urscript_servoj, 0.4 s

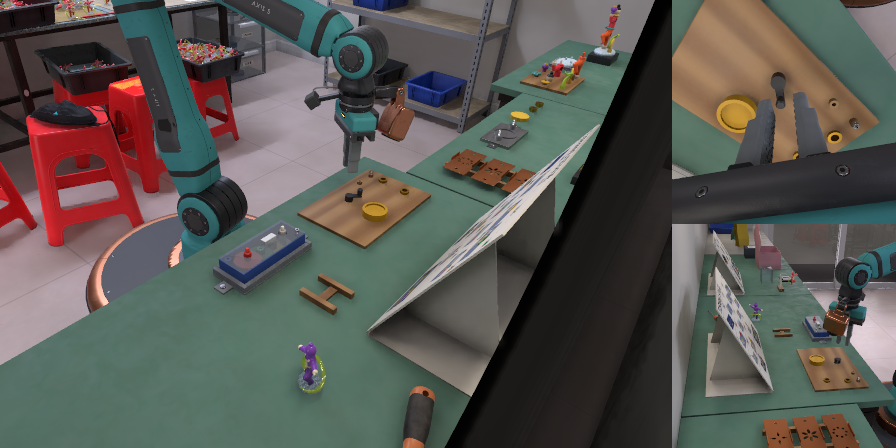R joints 6 -21 128 -1 73 -43, 425 -39 93, 0 -1 -100, -60 80 -1, 19. Camera 668 -917 570, -24 79 -57, 94 33 6
servoj([0.0996, -0.3713, 2.2326, -0.0121, 1.2772, -0.7432])
rq_move(212)

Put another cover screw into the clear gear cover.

servoj([-0.1651, -0.3293, 2.2249, -0.0034, 1.2453, -1.0097])
